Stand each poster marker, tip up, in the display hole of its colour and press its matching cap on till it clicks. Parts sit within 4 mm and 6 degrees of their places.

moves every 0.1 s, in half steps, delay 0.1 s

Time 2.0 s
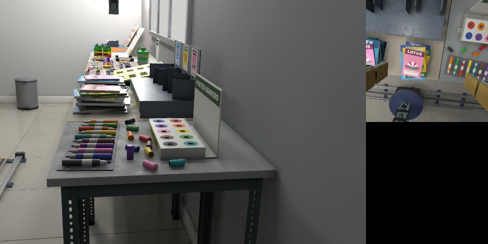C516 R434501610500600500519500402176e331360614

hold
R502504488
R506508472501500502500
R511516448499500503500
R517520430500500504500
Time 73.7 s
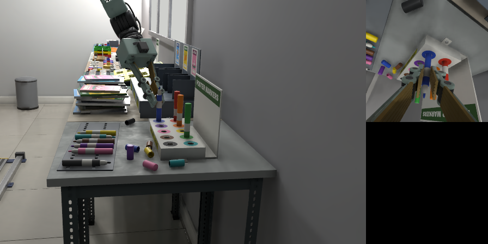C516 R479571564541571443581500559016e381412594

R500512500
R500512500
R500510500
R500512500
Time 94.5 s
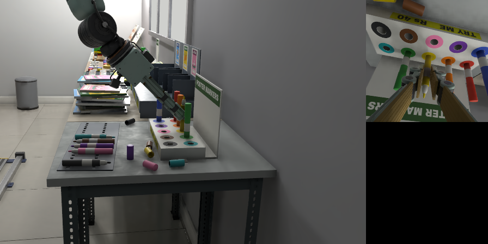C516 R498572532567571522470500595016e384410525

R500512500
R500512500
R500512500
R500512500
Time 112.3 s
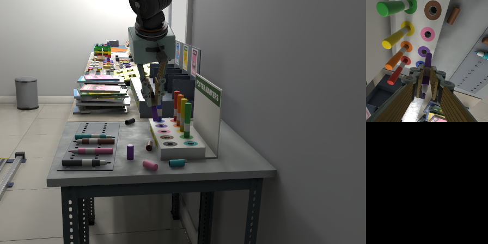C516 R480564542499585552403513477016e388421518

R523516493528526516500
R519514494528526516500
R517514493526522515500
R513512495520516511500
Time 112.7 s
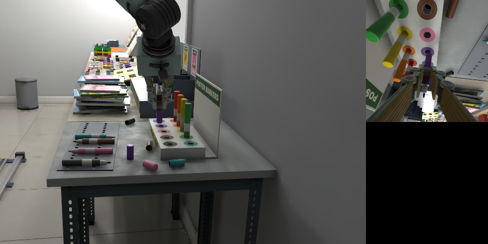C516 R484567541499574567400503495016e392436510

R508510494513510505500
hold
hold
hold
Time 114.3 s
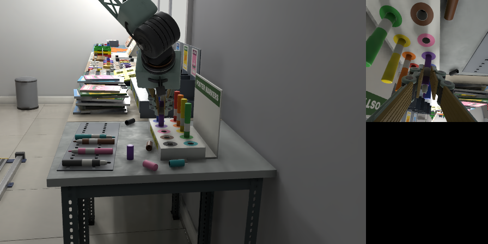C516 R485572540501571571400500501016e393442507

R500512500
R500512500
R500512500
R500512500
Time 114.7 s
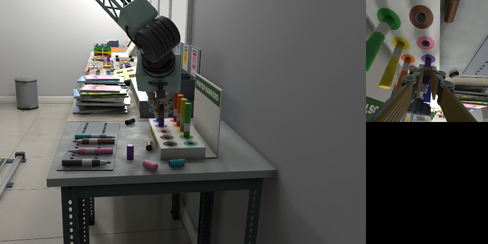C516 R485574540500571571400500501016e393444507

R500512500
R500512500
R500510500
hold
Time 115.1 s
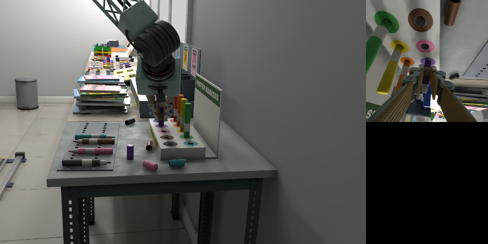C516 R485577540500570571400500501016e394446507

hold
R500502500498500501515
hold
hold
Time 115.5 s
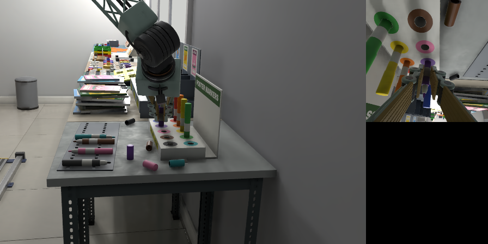C516 R485577540500571571400500501016e394446507

hold
hold
hold
R501498497
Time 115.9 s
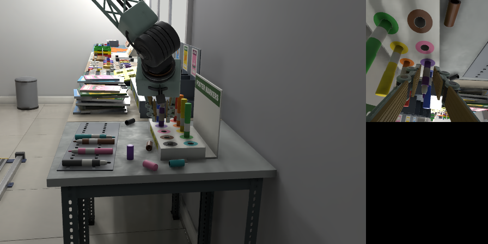C516 R485577540500571571400500501032e394446507

R499498483
R497496462
R488496440503502501500
R478494425
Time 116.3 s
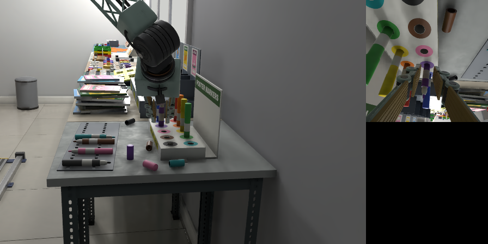C516 R484576533500571571400500501032e393447503

R465496411
R460496404501500502500
R456498399
R455502397
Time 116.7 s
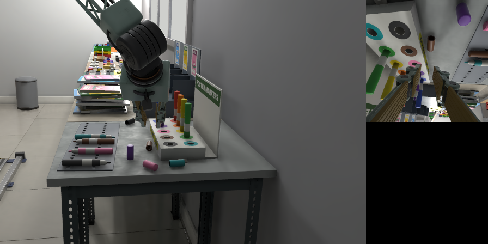C516 R476576514501570571400499502032e388446490

R458504403499498503500
R462510408
R471516419
R480520430500498500500
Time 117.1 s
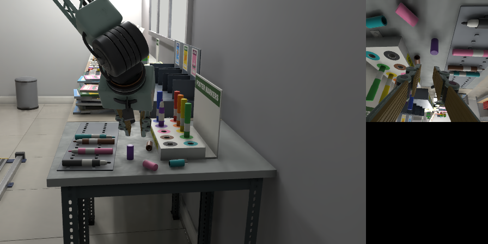C516 R469577496500570571400499502032e384448481

R491524452499498498500
R497524471
R500514489497500499500
hold
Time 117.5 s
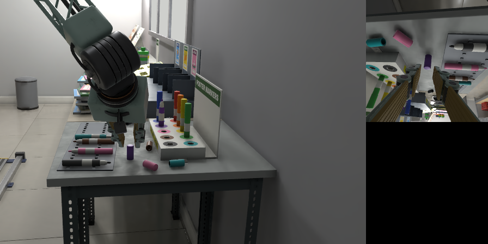C516 R467582487500570571400500501032e382455474

R501500502
hold
R500502500
R500512500
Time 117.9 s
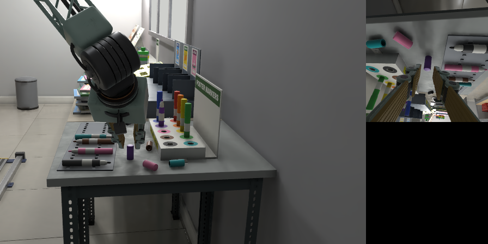C516 R467582487500571571400500501032e382454474

R500526500
R500536500
R500532500
R502520499
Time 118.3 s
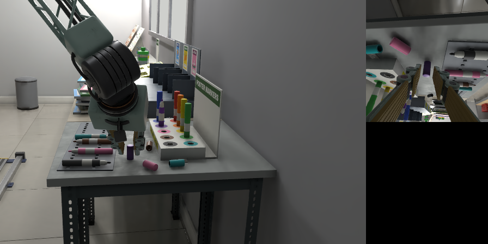C516 R467587487500571571400499501032e383458474

R502510499
R500504500
hold
hold
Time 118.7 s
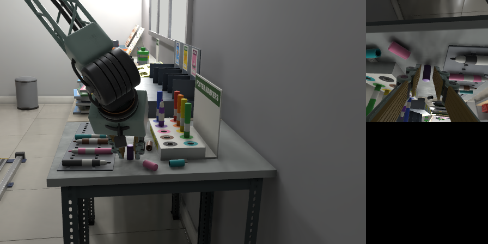C516 R467589487500571571400500501032e383460474

R500500500500500500468
hold
hold
hold
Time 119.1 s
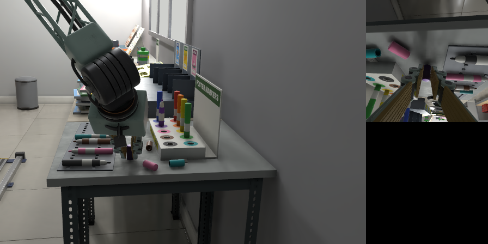C516 R467589487500571571400500501019e383460474

hold
hold
R500498500
R502484506502500499500
R503464512504500500500
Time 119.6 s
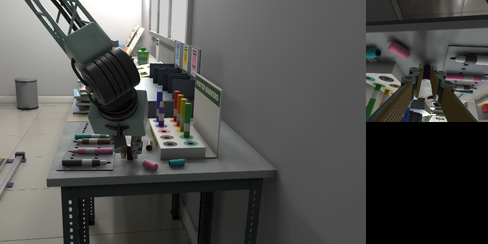C516 R467588487501570571400500501018e383459474

R508440525506500500500
R512424538506500500500
R517420558504498500500
R525426570
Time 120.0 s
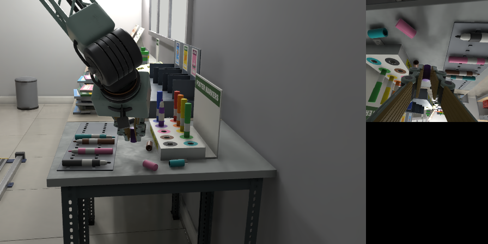C516 R469574495502568574400501502018e383448478

R529434581
R530438589
R533448595
R533456597500500500500
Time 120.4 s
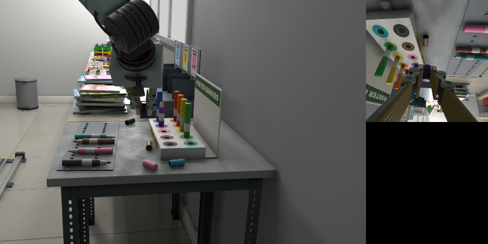C516 R476561513500568573400500500018e385438490

R533466595
R529470590498500501500
R527482580497500499500
R525490570497500499500
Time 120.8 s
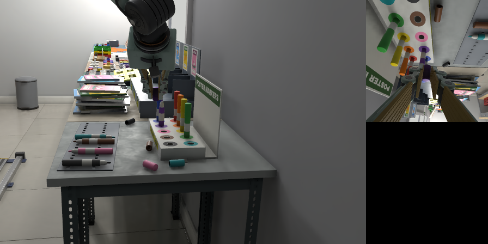C516 R482555532499570572400499500018e388432503

R518498553
R510504535497502499500
R504504516
R502502506
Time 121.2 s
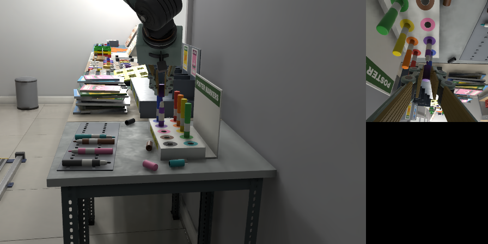C516 R485555540500571570400500500018e389431509

hold
hold
R501508497
R501516497
R502524499
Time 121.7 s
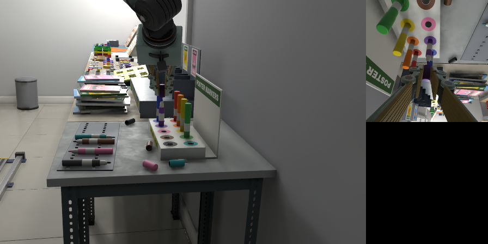C516 R485556540500571570400500500018e390431509

R500526500
R500528500
R500528500
R500524500
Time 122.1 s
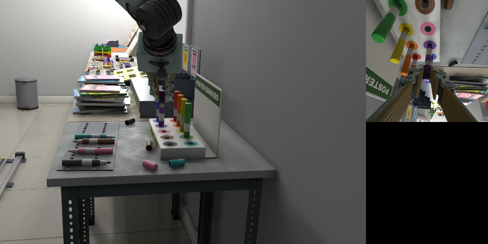C516 R485562540500571571400500500018e391436508

R500516500
R500510500
R500512500
hold
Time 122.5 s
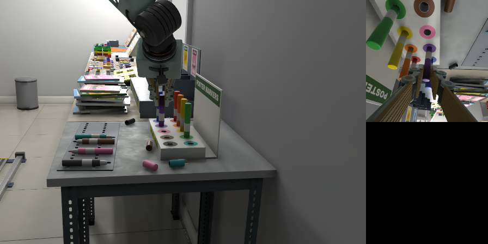C516 R485564540500570571400500500018e392438508

hold
R500506500497500499510
R500502500497500499514
hold
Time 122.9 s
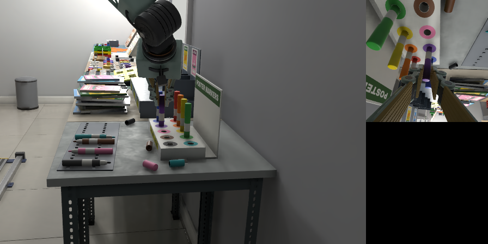C516 R485564540500570571400500500018e391438507

hold
hold
R499498498498498501500
R503502486497492499500
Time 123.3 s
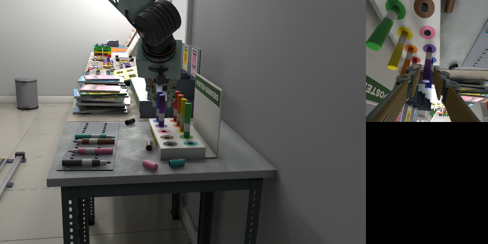C516 R485564540500571571400500500032e391437508

R504504472496482495500
R500508463495474493500
R493510466494468492500
R484512472494464492500
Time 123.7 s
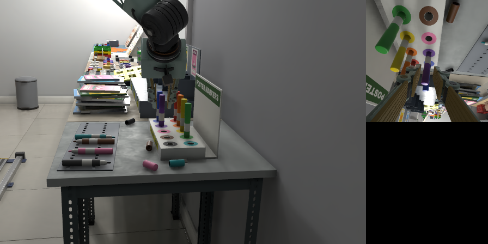C516 R485565534493573568401503486032e393445506

R477512475493460494500
R470514480494460496500
R463516485495460498500
R456516488495460498500
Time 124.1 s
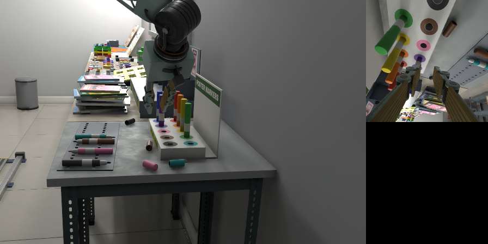C516 R480567529479576561409507459032e396452508

R454516489495458498500
R450516490495458498500
R449518493494458500500
R446516496494458500500
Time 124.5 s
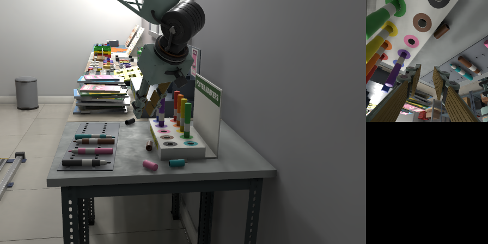C516 R470571527465579550424508435032e397453512

R445516497494458500500
R445516497494458500500
R445516499494458500500
R447516502494458500500
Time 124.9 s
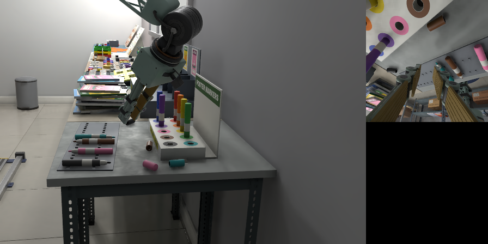C516 R459574526453581536446507416032e397448519

R448516500494458500500
R451514501494458500500
R453514502494458500500
R456512503494458502500
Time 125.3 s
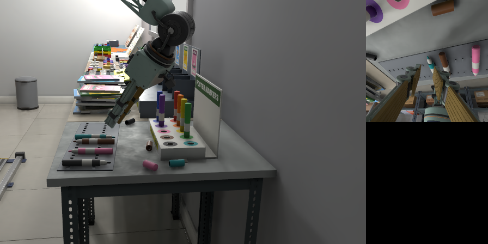C516 R449578526446582519473504404032e397442527

R460510503494458500500
R464510502494460500500
R468508502494464500500
R477508501496472502500
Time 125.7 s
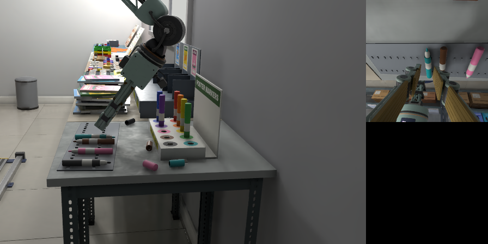C516 R440580526443582501501502400032e397436536

R482504503498480501500
R490502502498490501500
hold
hold
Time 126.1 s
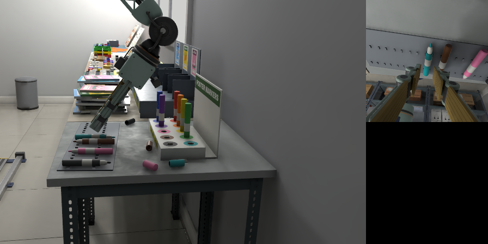C516 R437581527443582493513500401032e396434540

R500516500
R500530500
R500538500
R500530500
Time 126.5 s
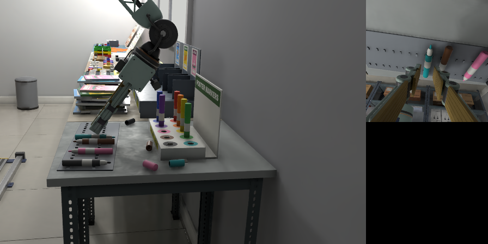C516 R437585527443582493513500401032e398439540

R500518500
R500510500
hold
R500500500499500498468
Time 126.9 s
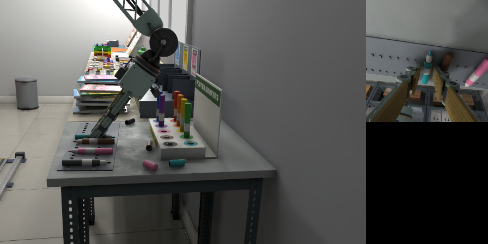C516 R437589527443582493513500401032e398440540

hold
hold
hold
hold
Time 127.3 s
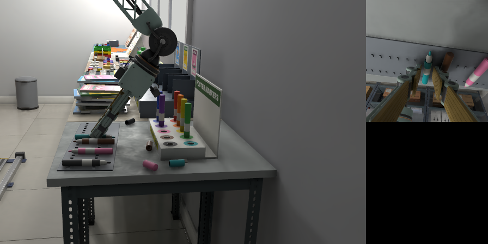C516 R437589527443582492513500401023e398440540

hold
R500498500
R502480499499502492500
R508460499499504481500
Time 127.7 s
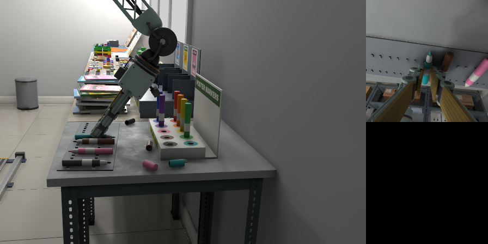C516 R437588527444582492513499401016e397438540

R518434497499506470500
R530422494498506464500
R541420489499506461500
R550430486501506461500
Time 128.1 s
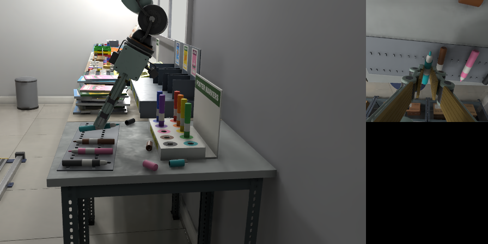C516 R442575526462592493508495400016e387413539

R560444482501506461500
R566456481498504460500
R570466482498504460500
R571476479498504458500
